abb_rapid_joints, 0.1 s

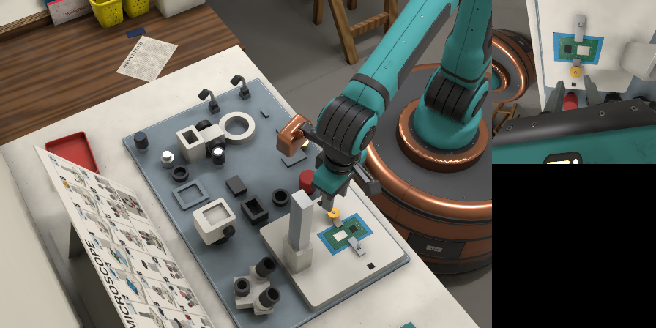R joints -20 5 104 0 72 93, 652 215 93, 0 0 -100, 95 30 0, 36. Camera 1164 743 1183, -30 -51 -80, -85 53 -2
MoveAbsJ [-19.9,4.5,103.8,0.0,71.6,92.7], vmax, fine, tool0;
g_MoveTo 36.2;

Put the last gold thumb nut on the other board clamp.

MoveAbsJ [-18.8,3.5,105.0,-0.1,71.6,81.1], vmax, fine, tool0;
